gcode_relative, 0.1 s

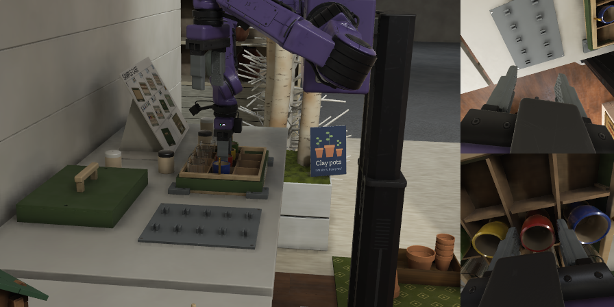R 334 121 57, 1 0 -100, 3 100 0, 57. L 342 420 319, 0 0 -100, -50 -87 0, 57. Base. Camera 174 1701 533, 9 -96 -28, -100 -10 2

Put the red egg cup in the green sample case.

T1 G91 G1 X-0.4 Y-0.3 Z0.9
T2 G91 G1 X0.5 Y-0.6 Z-0.6 A0.0 B0.0 C-0.2 S57.3
